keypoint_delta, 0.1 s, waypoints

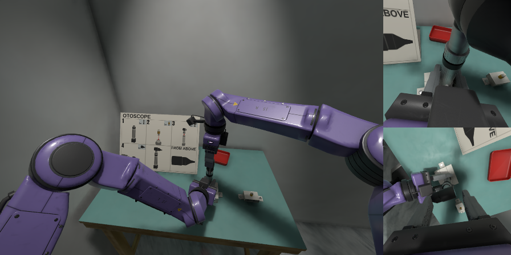R 73 387 398, 0 100 1, 33 -1 94, 64. L 75 537 405, 36 46 81, 92 0 -40, 30. Camera 615, 0 54 84, 100 0 0

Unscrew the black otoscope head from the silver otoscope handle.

R500501500456499535544500465 L500500500491500504509500496
